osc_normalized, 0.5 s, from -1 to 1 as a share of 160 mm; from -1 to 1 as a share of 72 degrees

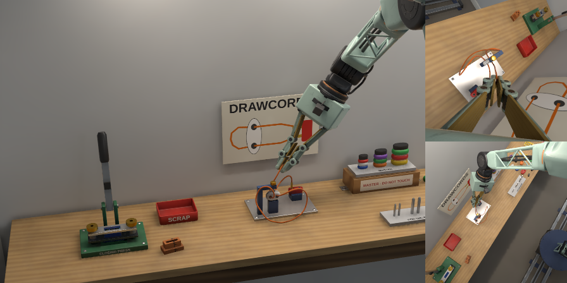R 991 192 980, 5 53 -85, 66 62 42, 4. Camera -685 736 1846, 89 -18 -41, -21 -98 -3

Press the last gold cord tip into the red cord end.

[0.033, -0.270, -0.043, 0.191, 0.312, -0.412, 1.00]
